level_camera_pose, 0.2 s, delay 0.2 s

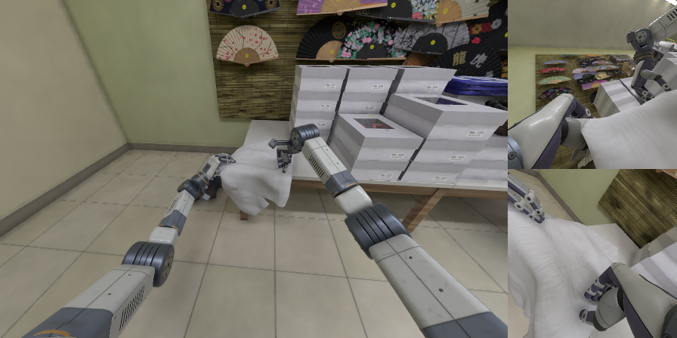R 122 413 627, -1 100 5, -26 -5 97, 19, tips 15 16 125, 21 47 125, 4 51 126, -13 53 122, -28 56 110. L -99 413 661, 75 21 63, -16 98 -13, 1, tips 15 -34 126, 21 -51 126, 5 -49 126, -13 -48 121, -28 -49 109. Base. Head 5 34. Camera 774, 0 56 83, 100 0 0
R531603407499600505474495597019t500500500i500500500m500500500r500500500l500500500 L475603415575521563484598487001t500500500i500500500m500500500r500500500l500500500 B500500500 E500500

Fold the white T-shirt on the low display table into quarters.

R531605407499600505474495597000t505550481i497478488m501487493r500494500l500493500 L475605415575521563484598487000t507451470i497528485m501516491r500501500
